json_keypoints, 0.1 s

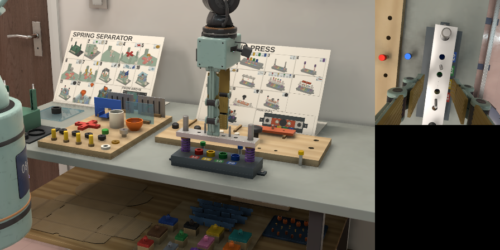R 656 35 126, 0 0 -100, -52 -85 0, 54. Base. Camera 387 -1381 579, 12 94 -30, 99 -13 0
{"arm": {"points": [655.7, 34.8, 246.1, 675.2, 66.3, 126.2, 636.6, 3.4, 126.1]}, "base": [0.0, 0.0, 0.000]}

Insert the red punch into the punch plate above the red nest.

{"arm": {"points": [670.4, 51.1, 283.1, 683.1, 71.5, 163.2, 658.1, 30.8, 163.1]}, "base": [0.1, -0.1, 0.000]}
